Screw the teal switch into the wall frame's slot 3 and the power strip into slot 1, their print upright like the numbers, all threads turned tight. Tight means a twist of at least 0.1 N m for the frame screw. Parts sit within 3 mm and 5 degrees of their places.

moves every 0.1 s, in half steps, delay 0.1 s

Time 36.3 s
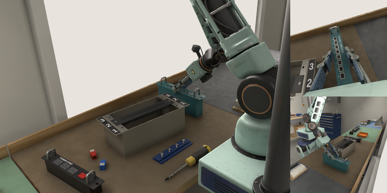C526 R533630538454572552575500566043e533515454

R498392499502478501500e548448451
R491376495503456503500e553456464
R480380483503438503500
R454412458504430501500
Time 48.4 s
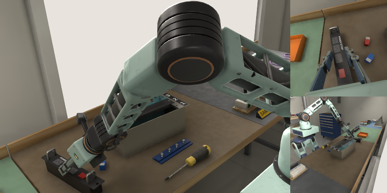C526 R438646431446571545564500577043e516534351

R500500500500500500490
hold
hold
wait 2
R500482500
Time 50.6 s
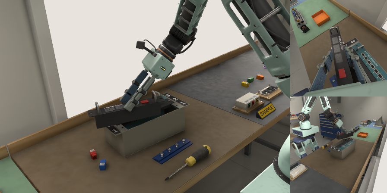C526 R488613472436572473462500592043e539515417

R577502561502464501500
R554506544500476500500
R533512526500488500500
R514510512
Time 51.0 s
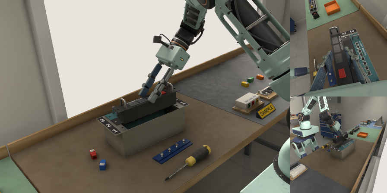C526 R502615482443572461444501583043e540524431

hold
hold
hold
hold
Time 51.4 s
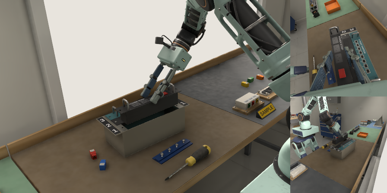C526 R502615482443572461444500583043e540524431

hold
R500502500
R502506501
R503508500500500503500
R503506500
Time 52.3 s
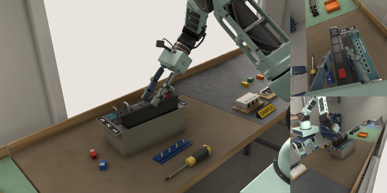C526 R502619482442571461444499583043e540526432

R501508498
R500508500
R502506501
R502506501
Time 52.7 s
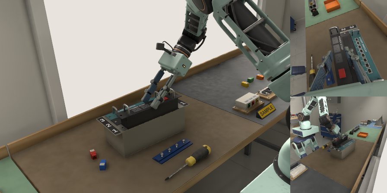C526 R502621482442571461444499583043e540526433

hold
hold
hold
hold
R500516500
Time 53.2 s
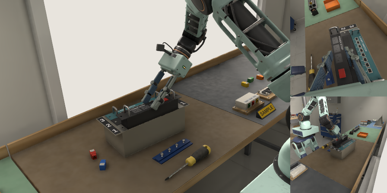C526 R502622482442571461444500583043e540527433

R501532498
R503534500e488518508
R502524501500502500500
R500516500
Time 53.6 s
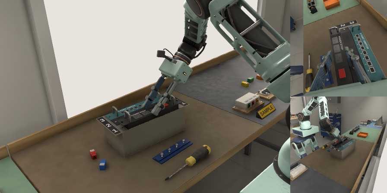C526 R502629482442571462445500583043e538530435

R500512500
hold
R500502500500500500511
hold
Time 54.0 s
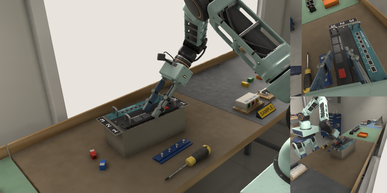C526 R502630482441572462445499584043e538531436

hold
hold
hold
hold
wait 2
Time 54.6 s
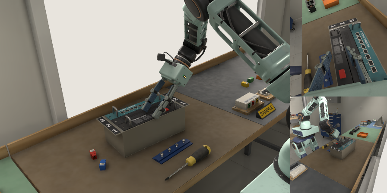C526 R502630482441571462445499583054e538531436

hold
hold
R500486500
R506470500501500496495
R532464488508498488500
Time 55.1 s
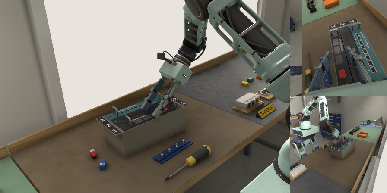C526 R503626482443573462445500583049e538529434

R559472474515498479486
R583486466524500466500
R594508462529500454485e493440398
R584546467532500448500e472466404
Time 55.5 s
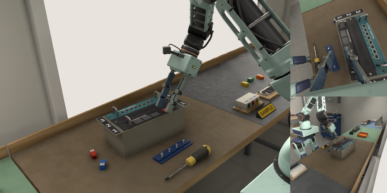C526 R519624475462589475445499583033e539516418

R562578477534498448486e453498420
R535590490532498451500e433524434
R513588498527498457500
R504570501518500473500
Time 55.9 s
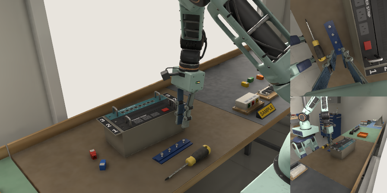C526 R528644472498600498444500583019e527519404

R500550500508500488500
R502524501
R500508500
hold
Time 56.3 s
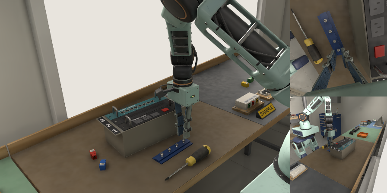C526 R528648472500600500444500583019e522523404

hold
R502514501
R503526500
R503528500
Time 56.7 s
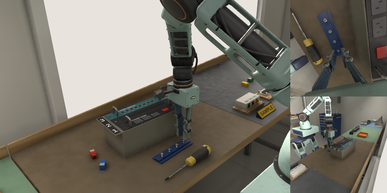C526 R528652472500600500444500583019e522525405

R500520500
R500510500
hold
hold
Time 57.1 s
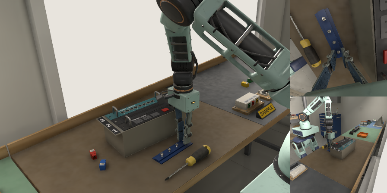C526 R528654472500600500444500583019e521526406

R500500500500500500481
hold
hold
hold
hold
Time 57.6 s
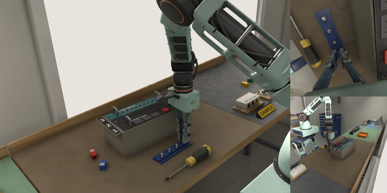C526 R528654472500600500444500583010e521526406

hold
hold
hold
R500480500
R500456500
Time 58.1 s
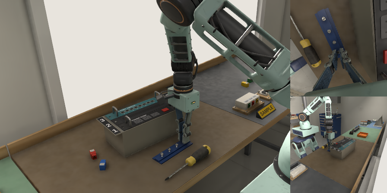C526 R528653472500600500444501583009e522525405

R501424498e520466464
R500398500500500500500e528458455
R499380502e536452452
R496378507e537458463
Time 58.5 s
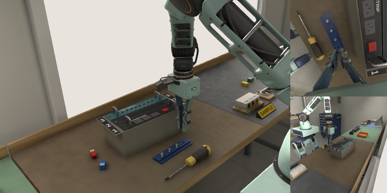C526 R528635472500600500444499583009e528516396

R486394538e520484496
R474418573e495512533
R462456602
R456488618
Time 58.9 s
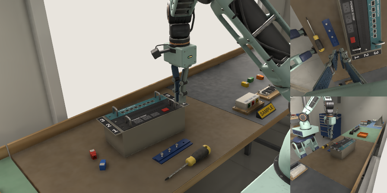C526 R524614483500600500444500583009e528517402

R457504624
R456510621
R463532601
R472556576
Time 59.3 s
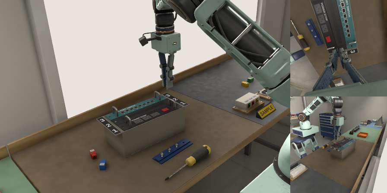C526 R515614508501600499444501583009e526533425

R485560542e491550537
R494548513
R499528502
R500510500
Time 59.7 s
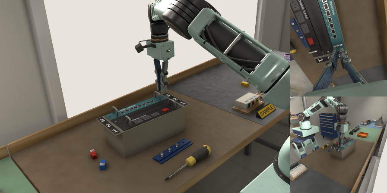C526 R513625516500600500444500583009e524540430

hold
hold
R500502500
R502506501
R500510503
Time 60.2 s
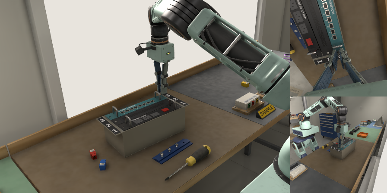C526 R513626516500600500444500583009e524540430

R500510503
R499510502
R500510500
R500510500
